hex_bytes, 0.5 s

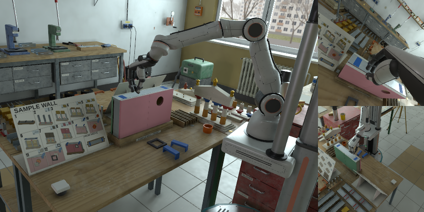R -80 453 1369, -1 100 3, -69 -3 72, 8, tips 22 52 176, 34 81 178, 9 81 178, -14 57 93, -30 55 85. Base. Camera 759, 3 36 93, 100 -9 0

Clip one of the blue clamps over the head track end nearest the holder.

7E380E7FE803807800F1880080080080080080080080080080080080080080080078D91E800
